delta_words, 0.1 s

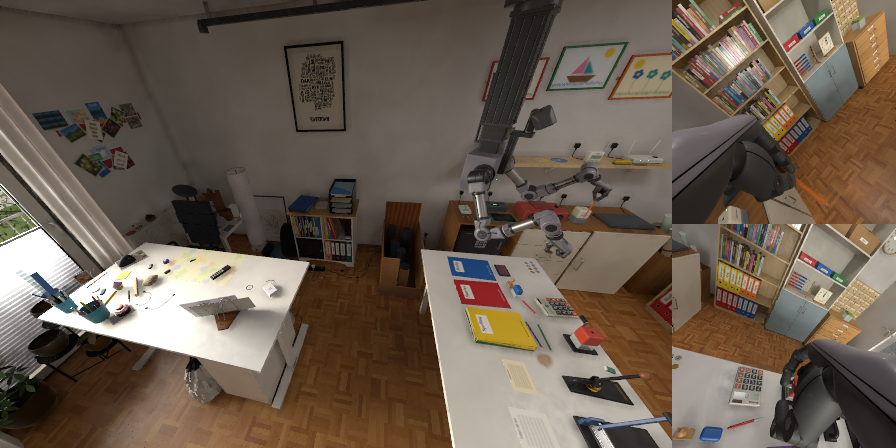R 1134 891 907, 1 99 13, 86 5 -51, 8, tips 16 30 109, 22 63 110, 5 43 74, -11 40 66, -27 37 59. L 1694 802 1321, 7 100 -3, -90 7 44, 0, tips 15 -38 124, 21 -52 126, 5 -52 125, -12 -41 59, -28 -39 53. Base. Camera 1220, -3 57 82, 100 6 0

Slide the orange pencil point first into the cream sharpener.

R right 0t500500500i500500500m500500500r500500500l500500499 L right 0 tipaway 0t501495499i500504499m500501500r500500500l500500500 B538549521
